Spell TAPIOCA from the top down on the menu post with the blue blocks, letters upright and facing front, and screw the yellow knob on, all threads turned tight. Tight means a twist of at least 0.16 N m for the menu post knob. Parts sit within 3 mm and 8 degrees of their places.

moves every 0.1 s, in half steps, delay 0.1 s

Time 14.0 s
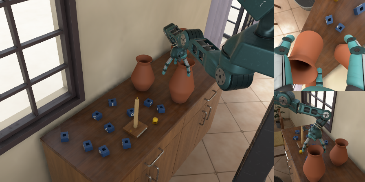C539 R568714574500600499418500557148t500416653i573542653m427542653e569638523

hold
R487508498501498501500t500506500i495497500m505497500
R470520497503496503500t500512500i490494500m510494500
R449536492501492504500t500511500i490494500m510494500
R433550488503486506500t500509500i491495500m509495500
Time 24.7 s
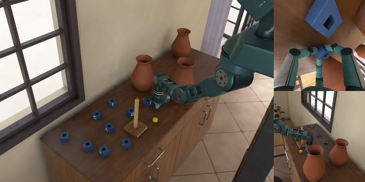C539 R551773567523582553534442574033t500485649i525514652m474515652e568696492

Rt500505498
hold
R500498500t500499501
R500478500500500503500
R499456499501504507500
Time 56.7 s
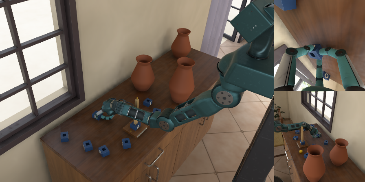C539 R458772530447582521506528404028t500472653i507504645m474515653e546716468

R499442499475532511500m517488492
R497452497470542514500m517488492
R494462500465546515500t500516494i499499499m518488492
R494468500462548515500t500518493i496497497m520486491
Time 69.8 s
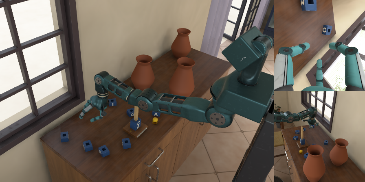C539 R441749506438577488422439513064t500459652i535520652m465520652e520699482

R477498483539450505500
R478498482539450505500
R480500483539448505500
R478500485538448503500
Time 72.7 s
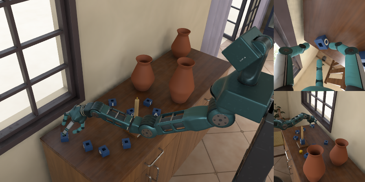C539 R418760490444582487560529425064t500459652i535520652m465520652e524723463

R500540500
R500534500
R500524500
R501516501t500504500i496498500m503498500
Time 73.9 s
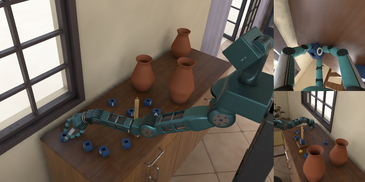C539 R419772490444582487560529425042t500466653i515509652m469518653e524723463

Ri498499498m514492496
Rt500512496i497498498m515491495
Rt500513496i496498498m516491495
Rt500514496i496498498m517490494
Rt500515496m518489494
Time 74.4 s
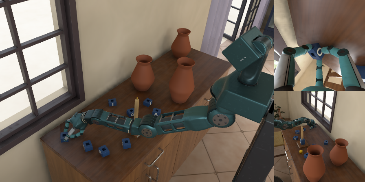C539 R419772490444582487560529425039t500467653i513507648m469518653e524723463

Rt500515495i497498498m519489493
Rt500516494i497498498m521488492
Rt500517494i496498498m522488492
Rt500518494m523487491
R501494499i497498499m524486491
R500472500t500519493i497498499m525486490
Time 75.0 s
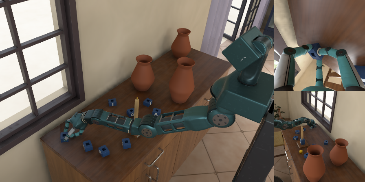C539 R419772490444582487560529425034t500468653i507504645m469518653e524723463

R500444497t500520492i497498498m526485489
R508422488
R521414473
R535416455
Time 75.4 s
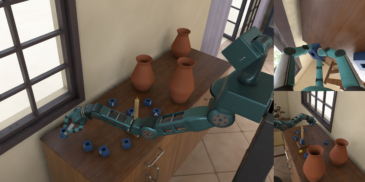C539 R420759488444582487560529425031t500468652i504502643m469518653e525725462

R544424441
R547430433500502500500
R547434433
R546438437
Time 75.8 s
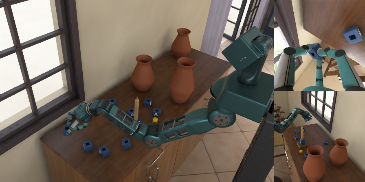C539 R430743475443582488559529424031t500468652i504502643m469518653e529732456

R541444444
R535454452
R528464462
R518474473500502500500
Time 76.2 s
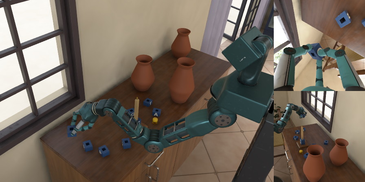C539 R438732463443581488559529424031t500468652i504502643m469518653e530734450

R512484484
hold
R501498499
hold
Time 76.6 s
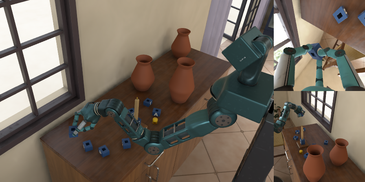C539 R440729460443581488558529424031t500468652i504502643m469518653e529734448

Rt500520493m526486489
Rm526486489 B500500498
Rm526486489 B499500492
Rm526486489 B498500481
Rm527486489 B496500469
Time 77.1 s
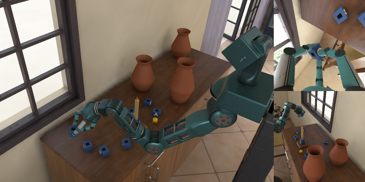C539 R441729461443582489558529424031t500468653i504502643m469518653e530734449

R501500504m527487489 B495500459
Rm527487489 B493500450
Rm527487489 B492500442
R502500501m527487489 B492500434
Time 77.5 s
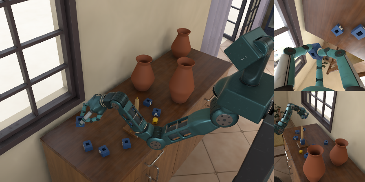C539 R447729480442582496548529417031t500468653i504502643m469518653e534734456

Rm527487489 B492501429
Rm527487489 B491501425
Rm527487489 B490501423
R503498499m527487489 B490501421
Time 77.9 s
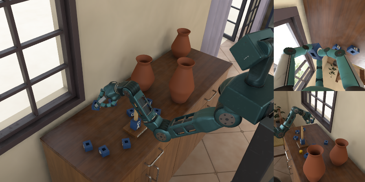C539 R465729511443582508529529409031t500468653i504502643m470518653e545734469

Rm527487489 B490501422
Rm527487489 B490501425
Rm527487489 B491501430
Rm527487489 B492501435
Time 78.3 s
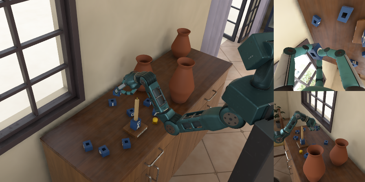C539 R488729536445582520510529405031t500468653i504502643m470518653e559734480

R498500500m527487489 B493501441
Rm527487489 B494500450
Rm527487489 B495500460
Rm527487489 B496500469
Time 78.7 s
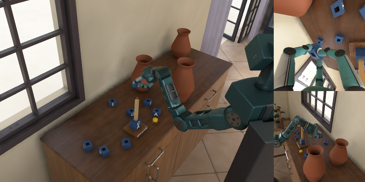C539 R516729556451581530490529405031t500468653i504502643m470518653e572734486

R496500498m527487489 B497500479
Rm527487489 B499500491
Rm527487489
R498500500m527487489
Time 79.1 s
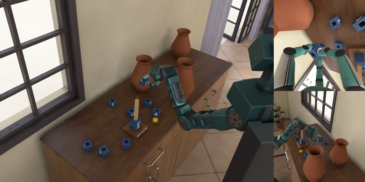C539 R525729561453581534483529406031t500468653i504502643m470518653e576734487

Rm527488489
Rm527488489
Rm527488489
Rm527488489
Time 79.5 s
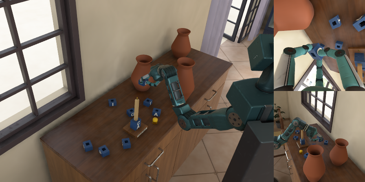C539 R525729561453582534483529406031t500468653i504502643m469518653e576734487

Rm527488489
Rm527488489
Rm527488489
R500498498m527488489
R498492484m527488489
R493482462502500500500m528488489
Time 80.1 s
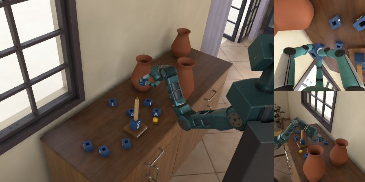C539 R525729561453582534483529406031t500468653i504502643m469518653e576734487

R487472440m528488489
R485462422502502500500m528488489
R483458410504502500500m528488489
R481456404m528488489
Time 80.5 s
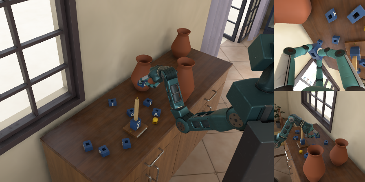C539 R523724551453581535483531406031t500468653i504502643m470518653e572735483

R481456402502502500500m528488489
R481456402m528488489
R481460404498502498500m528488489
R481466410m528488489
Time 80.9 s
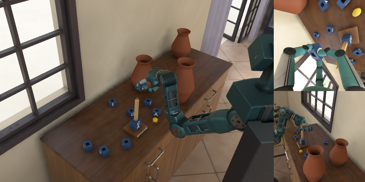C539 R518713528453580538481533408031t500468653i504502643m470518653e563734474

R483476422496500498500m528488489
R487486436494500500500m528488489
R491500456494502500500m528489489
R494512476m528489489
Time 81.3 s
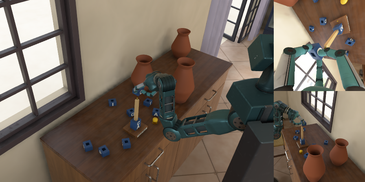C539 R515708510454581537481531407031t500468653i504502643m470518653e554730465

R498512490498500498500m528489489
Rm528489489
Rm528489489
Rm528489489
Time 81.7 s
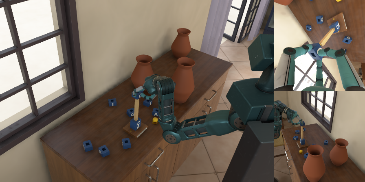C539 R514710507455582535480530407031t500468653i504502643m469518653e553731463

R500502500m528489489
R500510500502498502500m528489489
R502520500m528489489
R502524500502500502500m528489489
R502528500m528489489
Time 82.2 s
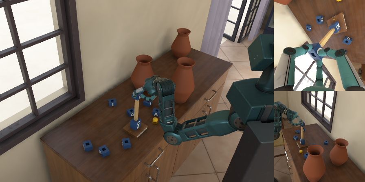C539 R514711507454581536481530407031t500468653i504502643m469518653e555734462

R500536500m528489489
R500544500m528489489
R500562500m528489488
R500582500m528489488
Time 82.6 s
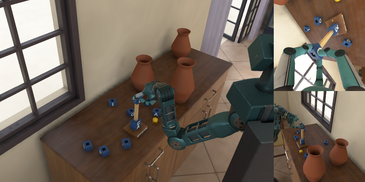C539 R514720507454581536480531407031t500468653i504502643m469518653e561740459

R502594500m528489489
R502596500m528489489
R500588500t499520493m528489489
R500574500t499520493m528489489
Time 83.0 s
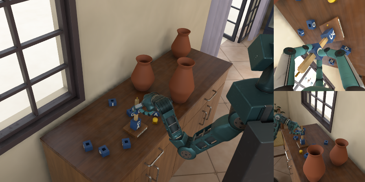C539 R514737507454581536480530407031t500468653i504502643m470518653e575750453

R500554498t499520493m528489489
R500536500t499520493m528490489
R502518500t499520493m528490489
Rt499520493m528490489
